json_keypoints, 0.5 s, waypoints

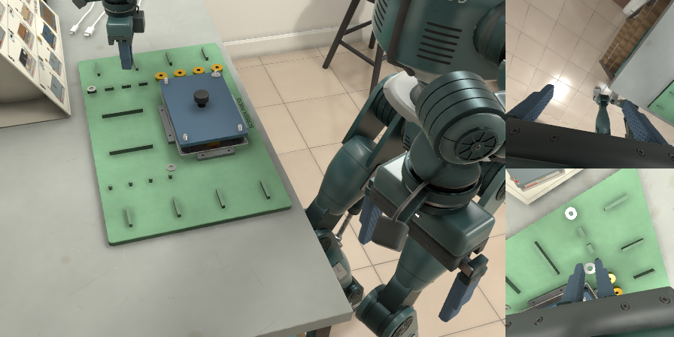R 423 -488 85, 0 0 -100, -55 -84 0, 18. L 488 343 319, 0 0 -100, 0 -100 0, 110. Base. Camera 864 553 842, -44 -57 -70, -81 58 3
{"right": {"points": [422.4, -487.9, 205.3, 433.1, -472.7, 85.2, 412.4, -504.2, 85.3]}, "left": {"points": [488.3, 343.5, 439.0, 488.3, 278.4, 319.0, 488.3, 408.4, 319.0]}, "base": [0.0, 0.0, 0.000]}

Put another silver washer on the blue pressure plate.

{"right": {"points": [371.0, -417.1, 219.2, 376.3, -409.1, 99.2, 365.3, -426.0, 99.3]}, "left": {"points": [488.5, 343.3, 438.9, 488.5, 278.3, 318.9, 488.5, 408.3, 318.9]}, "base": [0.0, 0.1, 0.000]}
